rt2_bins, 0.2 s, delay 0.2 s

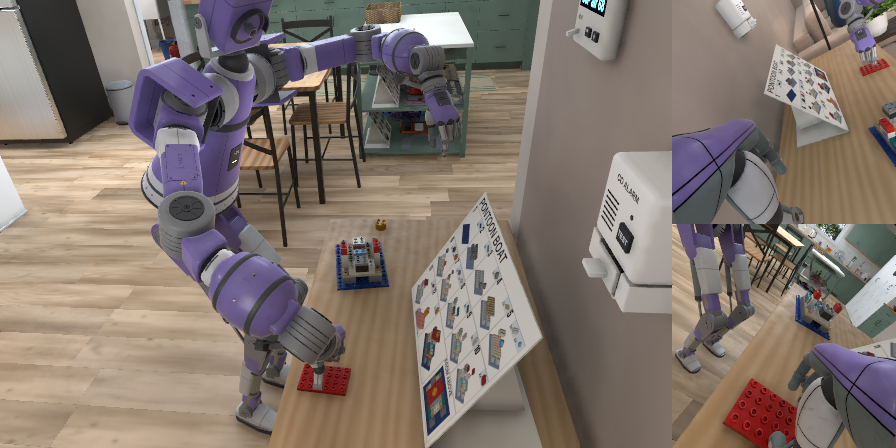R 465 -408 33, 0 0 -100, -20 98 0, 33, tips 15 13 109, 15 80 110, 7 44 74, -10 40 66. L 549 167 264, 1 1 -100, -64 77 0, 26, tips 15 -18 124, 15 -75 125, 7 -44 74, -10 -40 66. Base. Camera 789 -979 761, -37 77 -52, 92 39 -7

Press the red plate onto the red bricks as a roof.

0 128 128 122 128 128 128 167 128 128 128 128 128 128 128 128 128 128 128 128 128 128 128 128 128 128 184 128 128 128 128 128 128 128 128 128 128 128 128 128 128 128
